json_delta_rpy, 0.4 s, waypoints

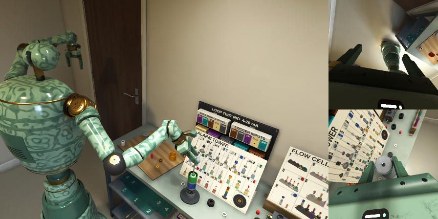R 209 -764 281, 18 -64 -74, -96 -27 1, 49. L 518 287 507, 0 0 -100, 0 -100 0, 110. Base. Camera -561 -900 943, 82 34 -46, 40 -91 4

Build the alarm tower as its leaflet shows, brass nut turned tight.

{"right": {"position": {"x": -1.2, "y": 0.7, "z": -73.6}, "rotation": {"roll": 0.0, "pitch": -0.1, "yaw": 0.1}, "grip": 0.42}, "left": {"position": {"x": -0.1, "y": 0.1, "z": -0.2}, "rotation": {"roll": -0.1, "pitch": 0.2, "yaw": 0.0}}, "base": {"forward": 0.1, "left": 0.4, "turn_left": 0.0}}
